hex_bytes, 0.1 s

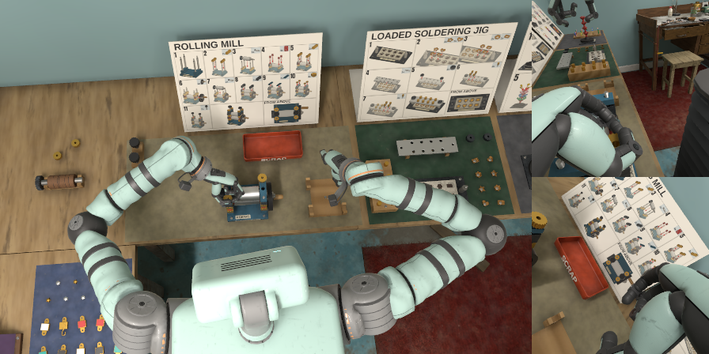R 172 1153 408, 0 100 -1, -43 1 90, 23, tips 13 15 90, 13 64 92, 5 37 62. L -88 1224 342, 16 77 -62, -97 1 -25, 0, tips 22 -36 86, 16 -48 91, 5 -38 53. Base. Camera 1364, 0 95 32, 100 -1 0

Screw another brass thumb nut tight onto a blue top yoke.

800800800800800800B80800800800800800800800800800800800800800800800EDA8028118018017F1803800800800800800800
